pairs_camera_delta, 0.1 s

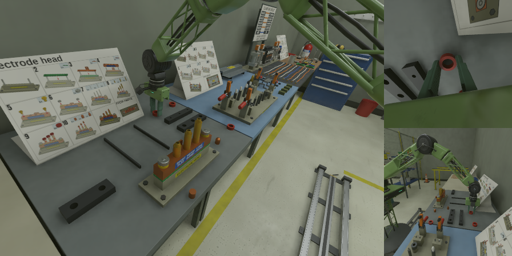R -167 -67 860, -12 83 55, -78 -42 46, 34. Base. Camera 446, 12 -83 -55

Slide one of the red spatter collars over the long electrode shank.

position x=+11 y=-7 z=-22 grip=-33 | base forward=+0 left=+0 turn_left=+0.0
